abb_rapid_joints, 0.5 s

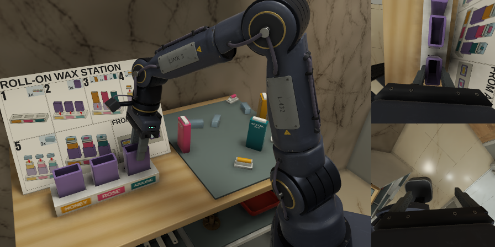R joints -6 11 -4 78 -19 92 2, 434 -296 256, 0 0 -100, 0 -100 0, 110. L joints 43 1 -33 101 -18 55 69, 106 611 94, -15 15 -98, 70 71 0, 36. Torso joints 462. Base. Camera -472 318 595, 81 23 -54, 29 -96 3
T_ROB_R: MoveAbsJ [-6.4,10.6,-3.6,78.1,-19.4,92.3,2.3], vmax, fine, tool0;
T_ROB_R: g_MoveTo 110.0;
T_ROB_L: MoveAbsJ [42.9,0.5,-32.6,100.5,-18.4,54.5,68.8], vmax, fine, tool0;
T_ROB_L: g_MoveTo 35.5;
Set_torso [462.3];
Set_base [0.0,0.0,0.0];

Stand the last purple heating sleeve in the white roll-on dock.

T_ROB_L: MoveAbsJ [43.3,1.7,-33.0,101.6,-17.7,52.2,68.4], vmax, fine, tool0;
T_ROB_L: g_MoveTo 0.4;
Set_base [0.0,0.1,0.0];
